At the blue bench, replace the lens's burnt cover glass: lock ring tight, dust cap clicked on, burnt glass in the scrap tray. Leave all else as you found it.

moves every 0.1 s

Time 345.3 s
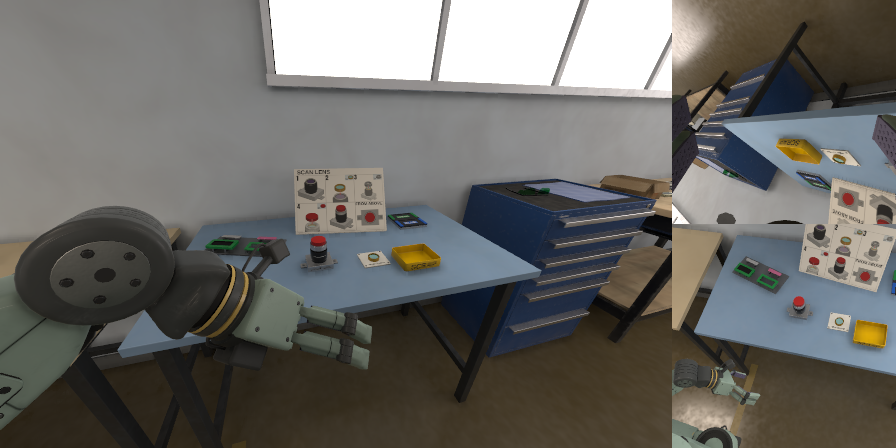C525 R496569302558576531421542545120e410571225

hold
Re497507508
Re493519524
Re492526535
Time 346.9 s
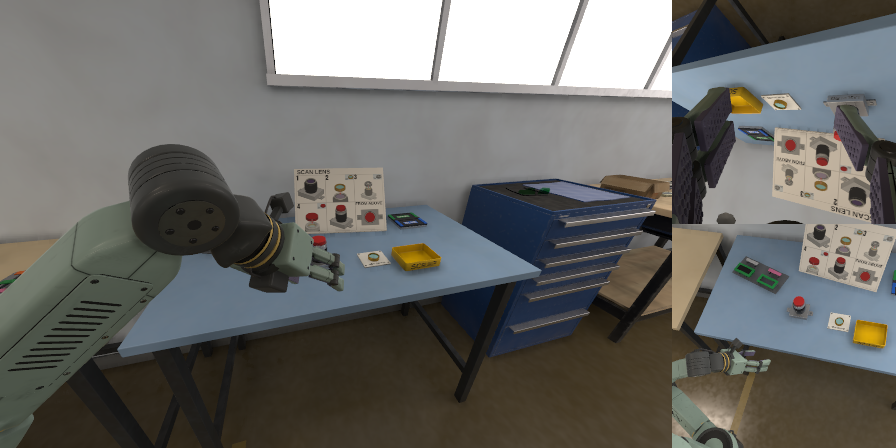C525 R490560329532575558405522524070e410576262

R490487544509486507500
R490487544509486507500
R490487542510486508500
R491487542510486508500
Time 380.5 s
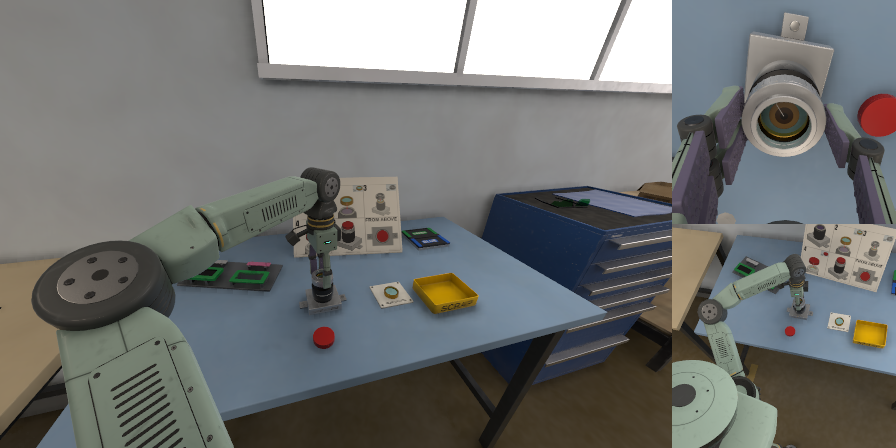C525 R490594371499600500548501412056e438546298

hold
hold
hold
hold
R500495500
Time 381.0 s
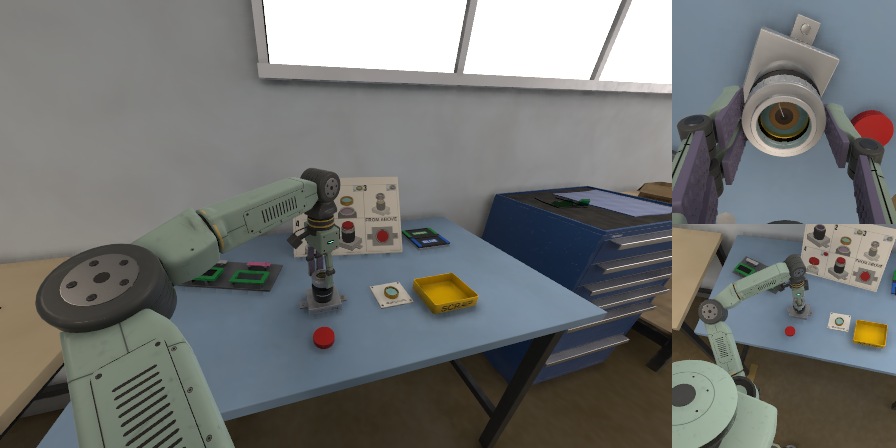C525 R490594371499600500556500417056e438546298

R501490499e501499501
R506482496500502500500
R513478491500505500500
R527483481500510500500
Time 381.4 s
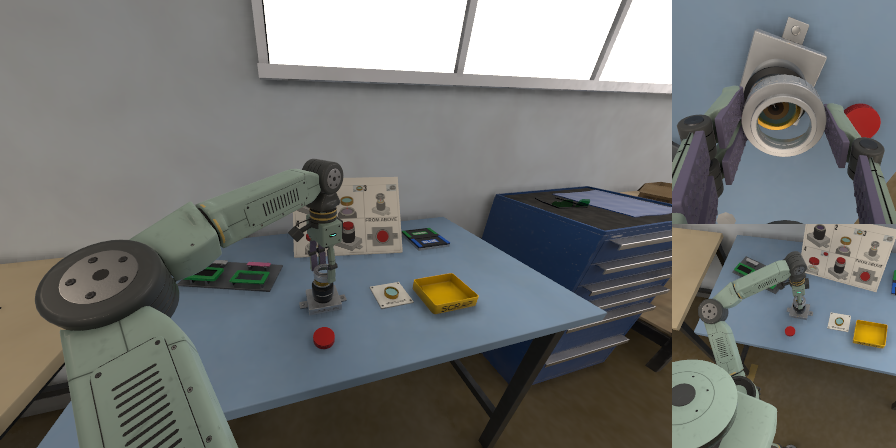C525 R493588369500600500553501415056e439544298

R538494472499515500500
R541508470499518500500
R538519472500518500500
R528534479500518499500
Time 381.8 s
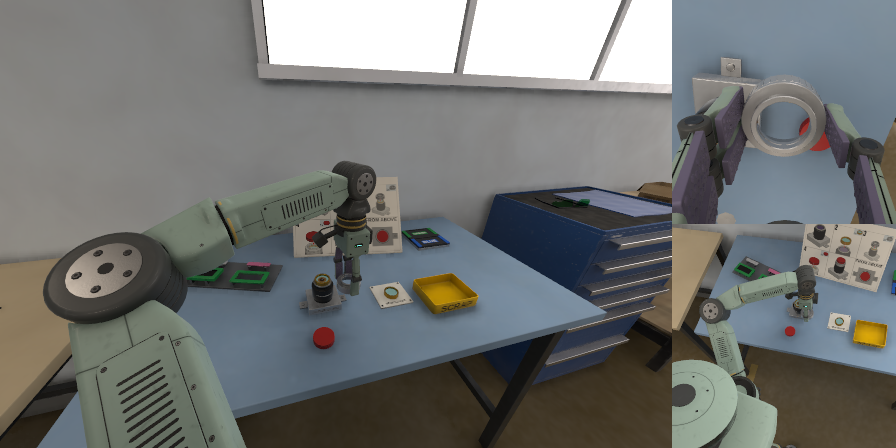C525 R509590357499600501532501405056e441543300

R518545486499518499500e495525512
R509549493499516499500e494528512
R504543497500512500500e494523508
R502531498500507500500
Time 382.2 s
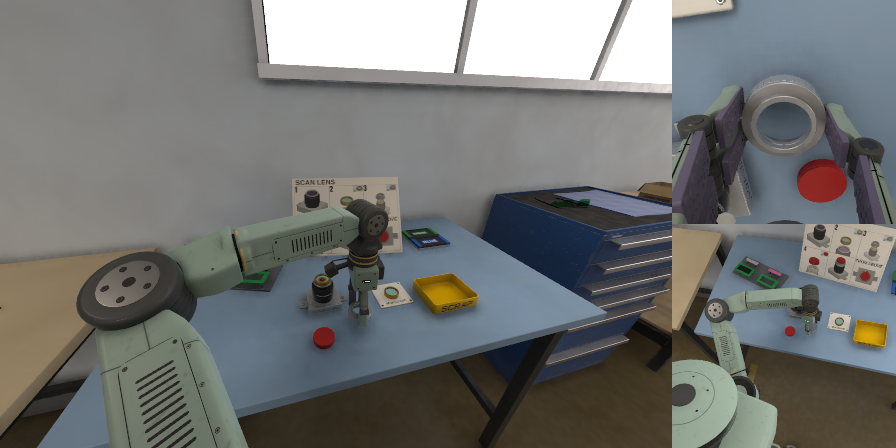C525 R514607353499600500511500401056e439553304

R501516500
R500507500
hold
hold
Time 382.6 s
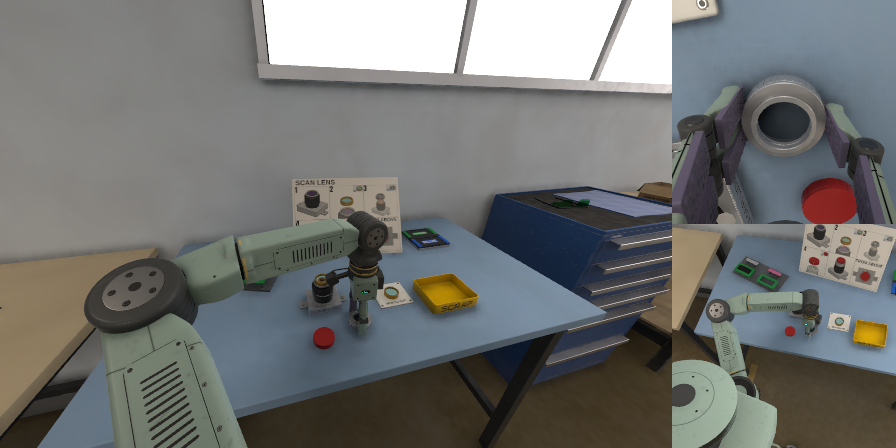C525 R515614353500600500507500400056e438555305

R500501500500500500510
R500501500500500500509
hold
hold
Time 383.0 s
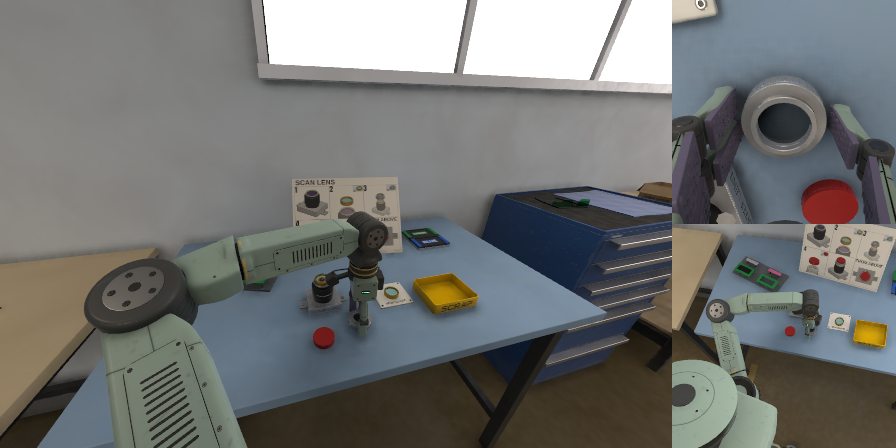C525 R515614353500600500507500400065e438555305

R499495500
R499488500
R499477501500500500489
R498464502
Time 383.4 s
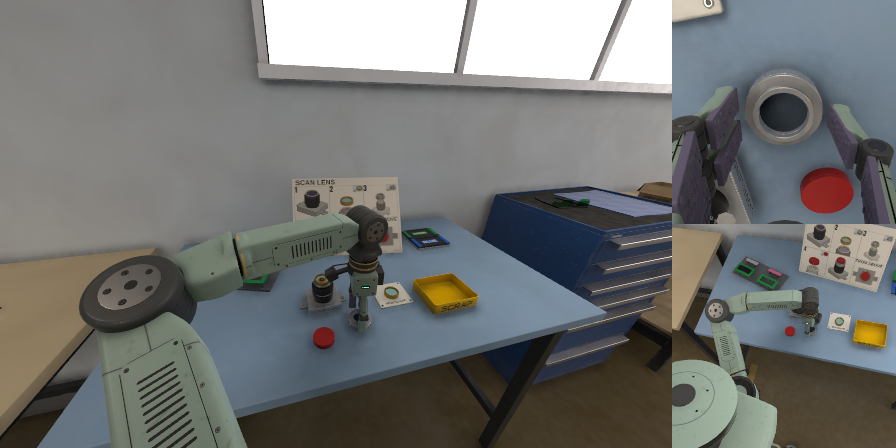C525 R514609353500600500507500400062e439553304

R494457505
R487456510
R478465516
R470476522e498499497
